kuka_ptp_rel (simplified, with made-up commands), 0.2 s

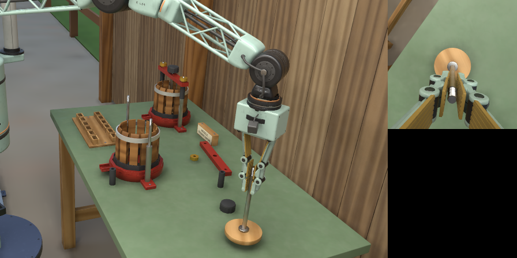R joints -16 72 39 0 68 99, 1078 298 194, 1 0 -100, -99 -13 -1, 13. Torso joints 239. Base. Camera 1622 -680 832, -57 72 -40, 76 65 9

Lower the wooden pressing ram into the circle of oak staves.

PTP_REL {A1 -0.41, A2 -2.78, A3 3.42, A4 0.00, A5 -0.65, A6 0.41}
GRIP(0.0)
